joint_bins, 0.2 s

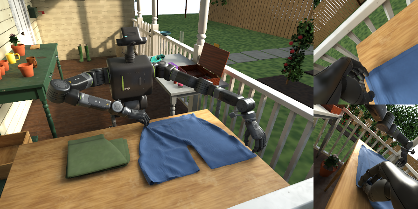R joints 112 40 -126 132 35 -8 47, 324 12 22, 3 34 -94, 8 94 34, 0, tips 15 54 119, 28 55 125, 2 59 126, -13 50 122, -28 52 109. L joints 88 37 -59 28 69 -57 -9, 725 479 38, 0 1 -100, -100 -7 0, 37, tips 15 -22 124, 21 -74 126, 4 -73 126, -12 -73 122, -27 -75 109. Torso joints 190. Base. Camera 1336 -247 756, -82 28 -50, 32 95 0

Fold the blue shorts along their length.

128 128 128 128 128 128 128 0 128 128 128 128 128 128 128 128 128 128 128 128 128 128 128 131 136 129 150 127 116 131 97 128 128 128 128 129 127 128 128 128 128 128 128 128 128 128 128 128 128 128
